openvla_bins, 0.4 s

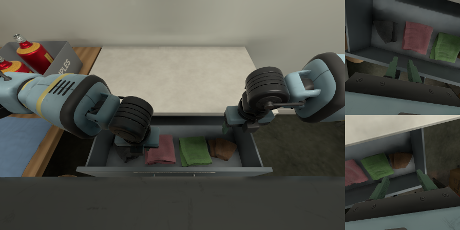R 226 51 454, 14 51 85, 99 -7 -12, 75. L -104 109 443, -11 49 87, 99 5 10, 26. Base. Head 0 58. Camera 1248, 0 -53 -85

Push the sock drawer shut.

143 124 118 131 124 130 193 159 154 113 135 133 125 36 128 128 128 128 128
